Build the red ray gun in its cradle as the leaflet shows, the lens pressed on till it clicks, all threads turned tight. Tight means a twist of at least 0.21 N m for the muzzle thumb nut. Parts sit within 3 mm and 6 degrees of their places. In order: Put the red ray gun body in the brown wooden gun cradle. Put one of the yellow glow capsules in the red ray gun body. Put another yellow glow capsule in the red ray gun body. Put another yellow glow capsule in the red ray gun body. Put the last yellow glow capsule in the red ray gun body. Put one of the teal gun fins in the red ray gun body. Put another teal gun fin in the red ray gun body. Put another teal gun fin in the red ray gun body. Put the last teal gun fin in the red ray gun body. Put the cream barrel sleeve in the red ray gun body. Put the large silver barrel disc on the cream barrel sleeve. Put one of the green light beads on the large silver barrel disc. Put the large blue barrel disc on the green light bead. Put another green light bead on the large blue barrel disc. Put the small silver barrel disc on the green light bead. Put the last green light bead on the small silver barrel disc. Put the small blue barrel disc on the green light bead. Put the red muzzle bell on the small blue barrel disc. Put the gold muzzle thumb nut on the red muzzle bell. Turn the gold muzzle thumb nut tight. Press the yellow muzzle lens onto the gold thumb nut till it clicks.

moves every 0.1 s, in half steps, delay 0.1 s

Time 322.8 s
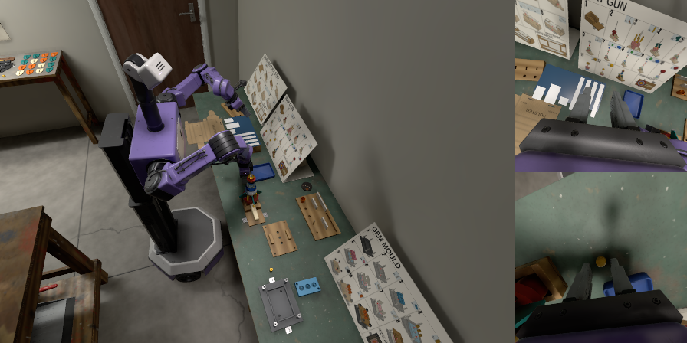C551 R490786465500600500484500599036e476667412 L492718523551582526546500411037e430701580

R500528500
R500520500
R500512500
R500506500
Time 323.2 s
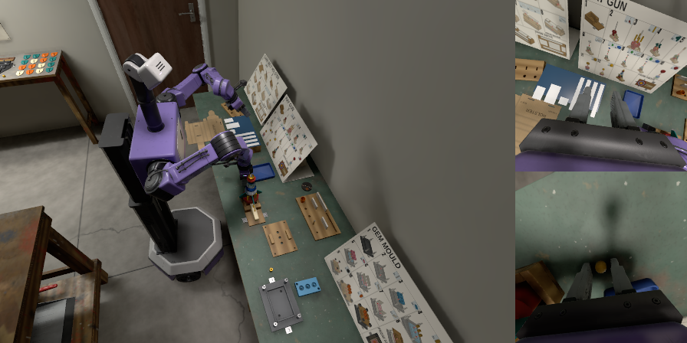C551 R490791465500600500484500599036e477670415 L492718523550582526546500411037e430701580

R500504500
hold
hold
R500500500500500500464
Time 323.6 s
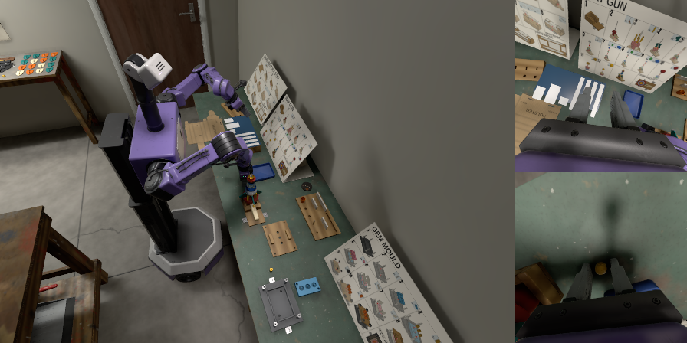C551 R490792465500600500484500599036e477670415 L492718523550582526546500411037e430701580

hold
hold
hold
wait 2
R498480499
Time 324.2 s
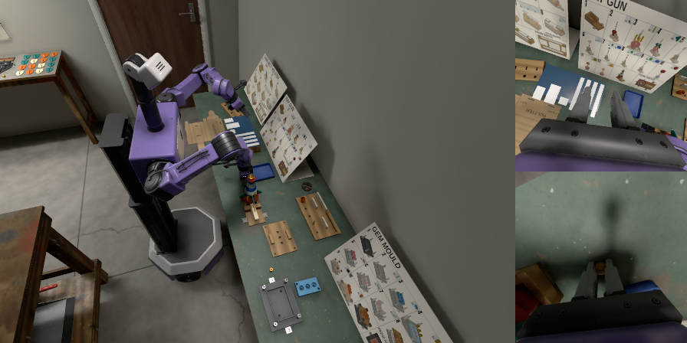C551 R490792465500600500484500599019e477670415 L492718523550582526546500411037e430701580

R501458496e492476476
R503428488e487460455
R506406480e481450439
R509392472e472444430
